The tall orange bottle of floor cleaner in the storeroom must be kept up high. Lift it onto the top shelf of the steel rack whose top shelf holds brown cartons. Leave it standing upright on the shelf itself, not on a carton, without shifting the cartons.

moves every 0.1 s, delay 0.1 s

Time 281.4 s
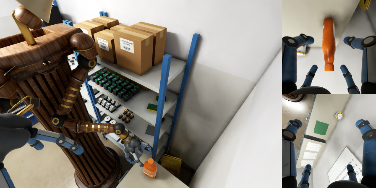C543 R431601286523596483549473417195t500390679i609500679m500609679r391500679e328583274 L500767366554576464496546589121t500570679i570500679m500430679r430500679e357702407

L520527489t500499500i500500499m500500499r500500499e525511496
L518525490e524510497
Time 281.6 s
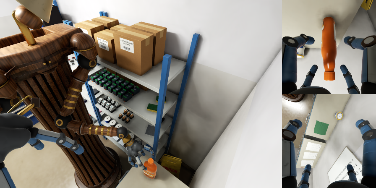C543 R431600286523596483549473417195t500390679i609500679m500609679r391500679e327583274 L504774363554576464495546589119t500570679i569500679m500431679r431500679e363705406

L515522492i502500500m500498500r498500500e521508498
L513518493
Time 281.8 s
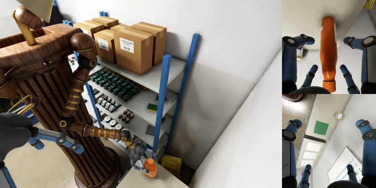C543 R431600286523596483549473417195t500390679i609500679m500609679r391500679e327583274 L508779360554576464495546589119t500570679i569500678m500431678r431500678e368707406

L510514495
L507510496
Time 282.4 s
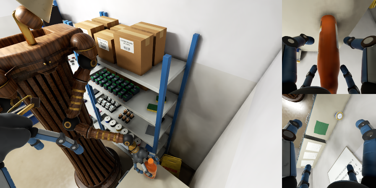C543 R431600286523596483549473417195t500390679i609500679m500609679r391500679e327583274 L513785357554576464496546589120t500570679i570500678m500430678r430500678e375710405

Lt500492500i492500501m500509501r508500501
L500500502t500488500i488500500m500512500r512500500
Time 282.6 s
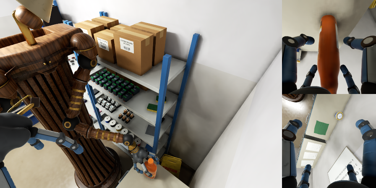C543 R430600286523596483549473417195t500390679i609500679m500609679r391500679e327583274 L513785357554576463496546589118t500569679i569500679m500431679r431500679e375710405

Lt500488500i488500500m500512500r512500500
Lt500488500i487500500m500512500r513500500
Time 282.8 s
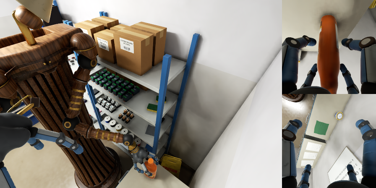C543 R430600286523596483549473417195t500390679i609500679m500609679r391500679e327583274 L513785357554576463496546589102t500561679i561500679m500439679r439500679e375710406

Lt500488500i488500500m500512500r512500500
Lt500487500i487500500m500512500r513500500
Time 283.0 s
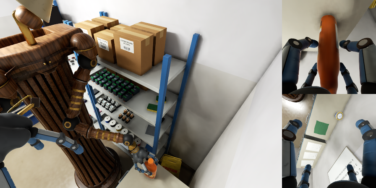C543 R431600286523596483549473417195t500390679i609500679m500609679r391500679e327583274 L513785357554575463496546589088t500553679i554500679m500446679r445500679e375710406

Lt500487500i499500500m500513500r499500500
Lt500499500i497500499m500501500r504500499
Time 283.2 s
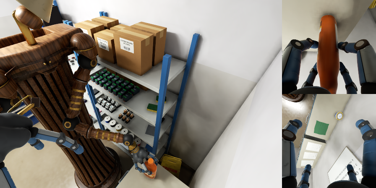C543 R431600286523596483549473417195t500390679i609500679m500609679r391500679e327583274 L513785357554576463496546589076t500547680i552500680m500451680r447500680e375710406

Lt500489495i480501493m499516494r521500493
Lt500478489i464501485m499531485r537499485
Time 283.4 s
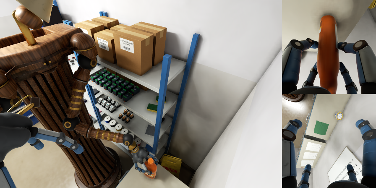C543 R430600286523596483549473417195t500390679i609500679m500609679r391500679e327583274 L513785357554576464496546589075t500547680i552499680m501452680r446501680e375710406

Lt500470485i455501478m499542478r547499478
Lt500471487i456502480m498540480r545498479
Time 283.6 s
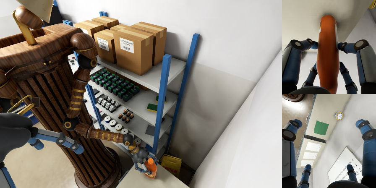C543 R431600286523596483549473417195t500390679i609500679m500609679r391500679e327583274 L513786357554576464496546589071t500545678i550498679m502455678r449501679e375710405

Li456504480m495538481
Lt500473488r543497480
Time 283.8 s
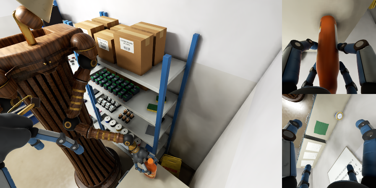C543 R431600286523596483549473417195t500390679i609500679m500609679r391500679e327583274 L513786357554576464496545589069t500544678i550498678m503455678r450502678e375710405

hold
hold
L499497501
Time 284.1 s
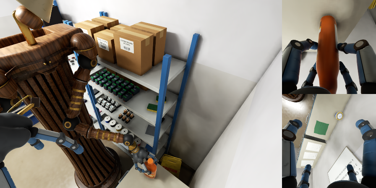C543 R431600286523596483549473417195t500390679i609500679m500609679r391500679e327583274 L513786357554576464496545589069t500544678i550498678m503455678r450502678e375710405

L499491501i456506480m493538482r543495481
L500483502
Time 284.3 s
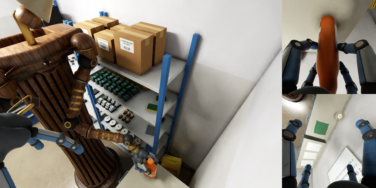C543 R431600286523596483549473417195t500390679i609500679m500609679r391500679e327583274 L513785357554576464496545589068t500544678i550498678m504456678r450503678e375710405

L500475502i455507479m491536482r541492481
L498467503e497490489
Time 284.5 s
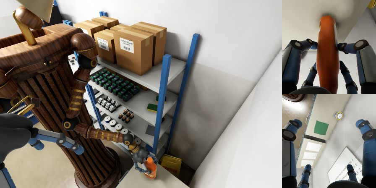C543 R431600286523596483549473417195t500390679i609500679m500609679r391500679e327583274 L513782357554576464496546589067t500544678i551497679m504457678r452505678e374709405

L498464503i455508479r540490481e497488487
L499464503e499488488
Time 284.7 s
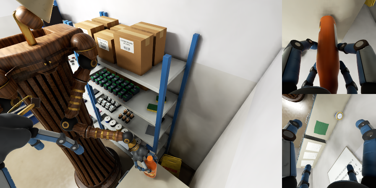C543 R431600286523596483549473417195t500390679i609500679m500609679r391500679e327583274 L512775357554576463496546589067t500544678i551497679m504457678r452505678e373707403

L500467503i455509478m490535482r540489481e500490489
L500472502e500491490
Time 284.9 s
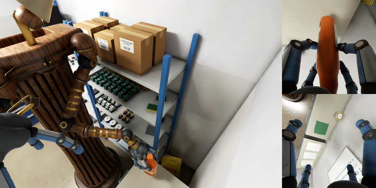C543 R430600286523596483549473417195t500390679i609500679m500609679r391500679e327583274 L512768357554576464496546589067t500544678i551498679m504457678r451504678e372705401

L500484502e501495494
Li455510479m489535482r540488481e502497497
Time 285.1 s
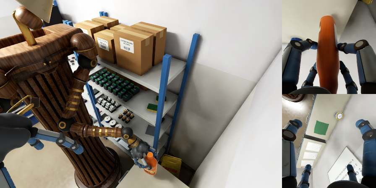C543 R431600286523596483549473417195t500390679i609500679m500609679r391500679e327583274 L513763357554576464495546589067t500544678i551498679m504457678r451504678e371703399

L499497502
Li455511478m488535482r540487481
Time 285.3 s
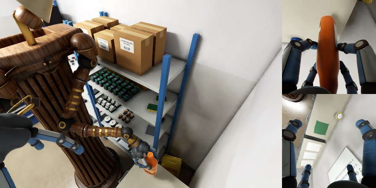C543 R431600286523596483549473417195t500390679i609500679m500609679r391500679e327583274 L513763357554576464495546589067t500544678i551498679m504457678r451504678e371703399

hold
Lt501473488i455512479m487535482r540486481
hold
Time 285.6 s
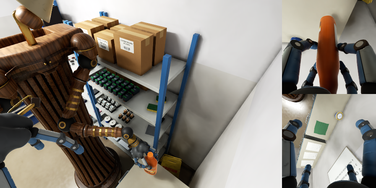C543 R431600286523596483549473417195t500390679i609500679m500609679r391500679e327583274 L513763357554576464496546589067t500544678i551498679m504457678r451504678e371703399

L498497502t501473488i456513479r540485481
hold
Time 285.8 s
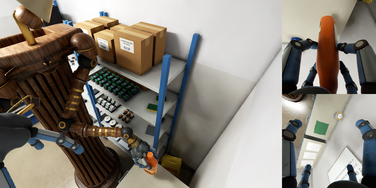C543 R431600286523596483549473417195t500390679i609500679m500609679r391500679e327583274 L513763357554576464496546589067t500544678i551498679m504457678r451504678e371703399

hold
Lt501473488i456514479m485535482r540485481
hold
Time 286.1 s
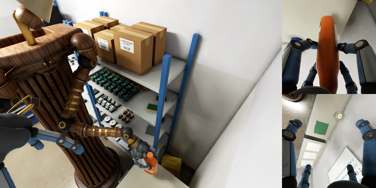C543 R431600286523596483549473417195t500390679i609500679m500609679r391500679e327583274 L512763357554576464496546589067t500544678i551498679m504457678r451504678e371703399

L500489505
L502477510t501473488i456515479m484535482r540483481
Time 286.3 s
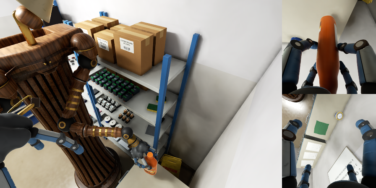C543 R431600286523596483549473417195t500390679i609500679m500609679r391500679e327583274 L512763357554576464496546589067t500544678i551499679m504457678r451504678e371703399

L504465515e505493491
L506456519499499500500e507491487
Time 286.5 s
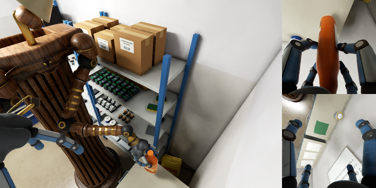C543 R431600286523596483549473417195t500390679i609500679m500609679r391500679e327583274 L513757359554576464496546589067t500544678i551499679m504457678r451503678e371702399

L506449522t501473487i456516478m483535481r540483480e509489485
L506444524500498500500t501473488e511486482
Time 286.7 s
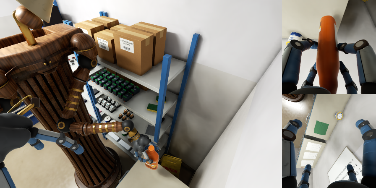C543 R431600286523596483549473417195t500390679i609500679m500609679r391500679e327583274 L515747363554576463495546588067t500544678i551499679m504457678r451503678e372700396

L506441524500496500500e512482479
L505440525500495500500e513478477
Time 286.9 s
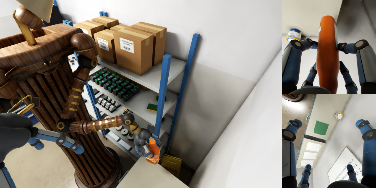C543 R431600286523596483549473417195t500390679i609500679m500609679r391500679e327583274 L516735368555576465493546588067t500544678i551499679m504457678r451503678e374698393

L503439523499493500500t501473488i455517478m482535481r540482480e512474476
L502439522499491500500t501473488m481535481r540481480e511471475
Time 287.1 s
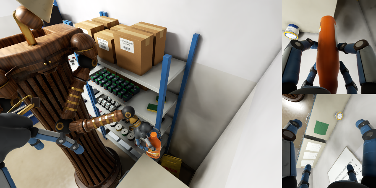C543 R431600286523596483549473417195t500390679i609500679m500609679r391500679e327583274 L517723373556576467489546588067t500544678i551499679m504457678r451503678e376693388

L501439521500490500500t501473488i455518478e510467475
L500438520500489500500t501473488e509463475
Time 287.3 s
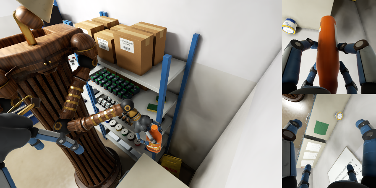C543 R431600286523596483549473417195t500390679i609500679m500609679r391500679e327583274 L518710377558576471483546587067t500544678i551499679m504457678r451503678e378687383

L497438518499487500500t501473488m480535481e506461477
L495439518500486500500t501473488i455518477r540480480e503460479
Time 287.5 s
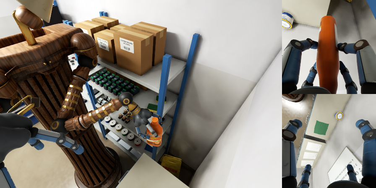C543 R431600286523596483549473417195t500390679i609500679m500609679r391500679e327583274 L518697381560576476475546585067t500544678i551499679m504457678r451503678e380679377

L493439517500486500500t501473488i455519477e501459481
L491439517500486500500t502473488m479535481e500460484
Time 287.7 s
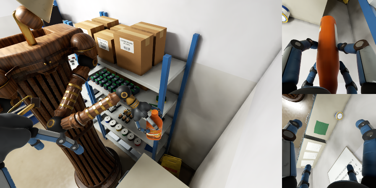C543 R431600286523596483549473417195t500390679i609500679m500609679r391500679e327583274 L517684385562577482466546582067t500544678i551499679m504457678r451503678e380670373

L489440517500485500500t502473488e499461487
L488441518499485500500t502473488e498463489
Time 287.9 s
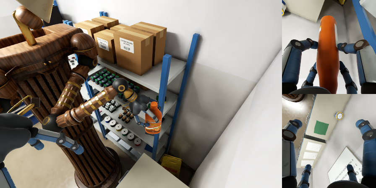C543 R431600286523596483549473417195t500390679i609500679m500609679r391500679e327583274 L515672389563577489457546578067t500544678i551499679m504457678r451503678e380662369

L487442519499485500500t502473488m478535481r540479480e500465491
L485442520500484500500t502473488i455520477e501467493
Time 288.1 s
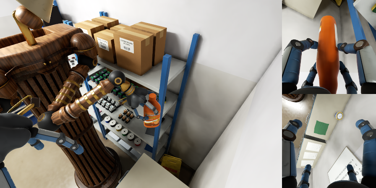C543 R431600286523596483549473417195t500390679i609500679m500609679r391500679e327583274 L512659392563577496449546572067t500544678i551499679m504457678r451503678e379653367

L484444523500483500500t502473488e500470493
Re500500501 L484446525500482500500t502473488m477535481e504473494
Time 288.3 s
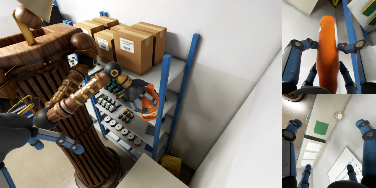C543 R431600286523596483549473417195t500390679i609500679m500609679r391500679e327583274 L509647397563578503440546565067t500544678i551499679m504457678r451503678e379646365

L486449529501482500500t502473488e510477494
Re501501499 L488452533501481500500t502473488r540478480e515477495
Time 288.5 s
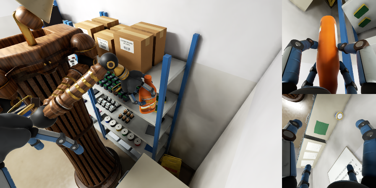C543 R431600286523596483549473417195t500390679i609500679m500609679r391500679e327583274 L505636403562578512431546557067t500544678i551499679m504457678r451503678e380639364

Re502504498 L491459536500481500500t502473488m476535481e520479494
L495464539500481500500t502473487m476535480e526481494
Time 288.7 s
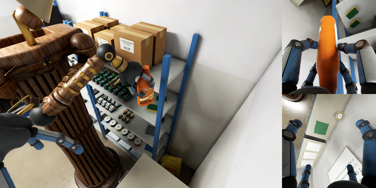C543 R430600286523596483549473417195t500390679i609500679m500609679r391500679e327582274 L503627410559578520424545546067t500544678i551499679m504457678r451503678e383634363

L500471542501481500500t502473487e532483495
L506477543501483500500t502473488e536485495
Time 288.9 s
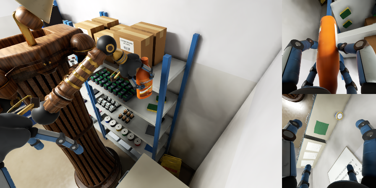C543 R431601286523596483549473417195t500390679i609500679m500609679r391500679e327583274 L502621419555578528418545535067t500544678i551499679m504457678r451503678e388629361

L510483543501485500500t502473488e539487497
Re501501499 L513489542501486500500t502473488r541477479e540491498
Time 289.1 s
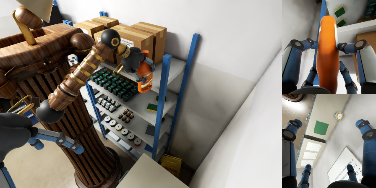C543 R431600286523596483549473417195t500390679i609500679m500609679r391500679e327582274 L504617428551579535414545525067t500544678i551499679m504457678r451503678e396625360

L515492540501489500500t502473487e539491500
L516494537500491500500t502473488e537491501
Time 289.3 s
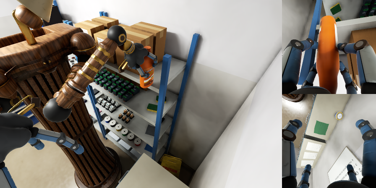C543 R431600286523596483549473417195t500390679i609500679m500609679r391500679e327582274 L507616437547579540412544516067t500544678i551499679m504457678r451502678e404622360

L516495534500492499500t502473488e535491503
L516496531501494499500t502473488r540477480e531495503
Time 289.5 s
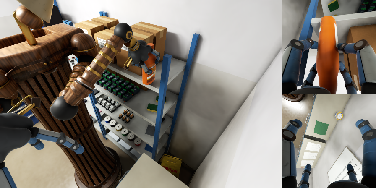C543 R431600286523596483549473417195t500390679i609500679m500609679r391500679e327583274 L511615445544579543411544510067t500544678i551499679m504457678r451502678e413619360

L515497528501496499500t502473488e528495504
L514498525500497499500t502473488e526497504
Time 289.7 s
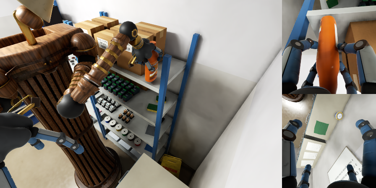C543 R431600286523596483549473417195t500390679i609500679m500609679r391500679e326582274 L515615451542579545410544507067t500544678i551499679m504457678r451502678e420617361

L513498522500498499500t502473488e524496505
L512499519500498500500t502473488e519498503
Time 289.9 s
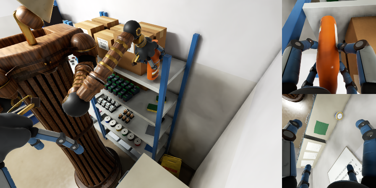C543 R431600286523596483549473417195t500390679i609500679m500609679r391500679e326583274 L518615456541579546411544505067t500544678i551499679m504457678r451502678e426616362

L510500517t502473488e515497503
L508501514t502473488e513500503
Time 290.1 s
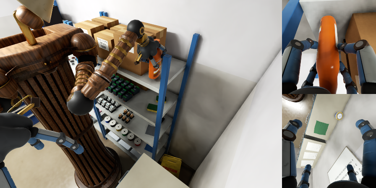C543 R431600286523596483549473417195t500390679i609500679m500609679r391500679e326583274 L521616460540579547410544503067t500544678i551499679m504457678r451502678e431614363

L505503511t502473488e509502502
L502505507t503473488e504506500
